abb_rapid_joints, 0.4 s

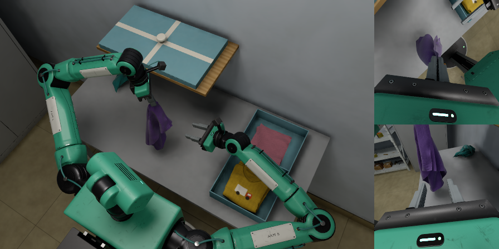R joints 82 50 -76 125 118 -33 -30, 461 -3 300, -1 94 -34, 100 1 0, 46. L joints 116 46 -77 112 125 -97 -157, 444 150 420, -1 -25 -97, -79 -59 16, 2. Torso joints 586. Base. Camera -51 -392 1452, 40 32 -86, 51 -86 -8
T_ROB_R: MoveAbsJ [81.5,50.0,-75.6,124.8,118.5,-33.5,-30.1], vmax, fine, tool0;
T_ROB_R: g_MoveTo 45.9;
T_ROB_L: MoveAbsJ [116.4,46.3,-77.0,111.9,125.0,-97.3,-157.4], vmax, fine, tool0;
T_ROB_L: g_MoveTo 2.1;
Set_torso [586.2];
Set_base [0.0,0.0,0.0];

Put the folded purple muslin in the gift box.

T_ROB_R: MoveAbsJ [78.0,48.2,-73.0,121.4,125.0,-37.0,-33.8], vmax, fine, tool0;
T_ROB_L: g_MoveTo 0.0;
